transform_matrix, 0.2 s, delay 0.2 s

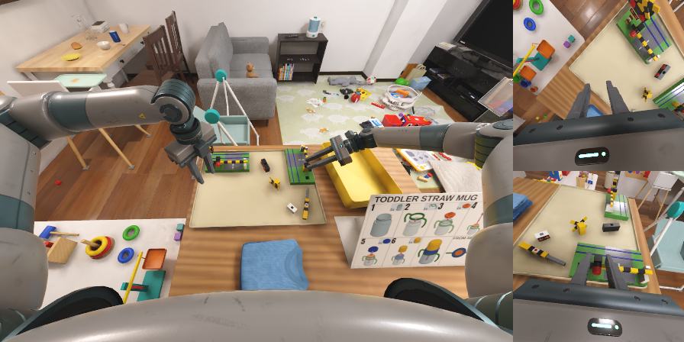R 633 -259 83, 1 80 -61, 100 0 1, 34. L 463 158 240, 0 0 -100, 81 -58 0, 39. Camera 130 -3 696, 60 -1 -80, -2 -100 0
right matrix: -0.008 1.000 0.007 0.633 0.606 -0.001 0.795 -0.259 0.795 0.011 -0.606 0.083; gripper: 0.034
left matrix: 0.582 0.813 0.004 0.463 0.813 -0.582 -0.002 0.158 0.000 0.004 -1.000 0.240; gripper: 0.039

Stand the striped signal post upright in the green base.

right matrix: -0.120 0.991 -0.051 0.615 0.654 0.118 0.747 -0.278 0.747 0.056 -0.663 0.103
left matrix: 0.582 0.813 0.004 0.463 0.813 -0.582 -0.003 0.158 0.000 0.005 -1.000 0.240
